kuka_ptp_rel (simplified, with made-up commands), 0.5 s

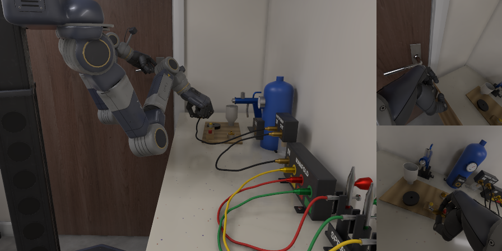R joints -15 34 -32 97 -19 -107 77, 493 -1 871, 14 19 -97, 81 -59 0, 2, tips 17 34 106, 18 58 108, 6 45 62, -10 43 56, -22 42 50. L joints 19 27 19 139 23 -115 42, 413 291 1022, 52 -48 -71, -68 -73 0, 17, tips 17 -24 106, 17 -69 108, 7 -43 74, -10 -40 67, -21 -39 60. Torso joints 522. Base. Camera 9 -975 1179, 39 87 -29, 91 -40 0

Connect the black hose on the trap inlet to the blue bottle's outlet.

R: PTP_REL {A1 -1.13, A2 3.15, A3 4.96, A4 -6.18, A5 -6.25, A6 -7.21, A7 10.74}
R: GRIP(0.2)
L: PTP_REL {A1 -0.01, A2 -0.23, A3 0.06, A4 0.02, A5 0.06, A6 0.19, A7 -0.06}
L: GRIP(17.3)
